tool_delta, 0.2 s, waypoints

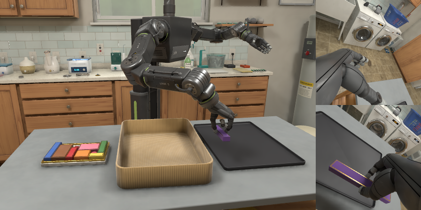R 212 319 757, 0 99 10, 100 0 1, 10, tips 13 23 104, 13 56 105, 5 36 59, -8 34 53, -18 33 48. L 553 67 1323, -9 33 -94, -93 -36 -4, 81, tips 13 10 103, 18 -89 104, 3 -89 105, -11 -90 102, -24 -88 86. Base. Camera 1221, 0 29 96, 100 1 0

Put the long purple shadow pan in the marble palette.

R513428491496503524490t500503499i500497500m500500500r500500500l500500500 L500501500500500500500 B500500500
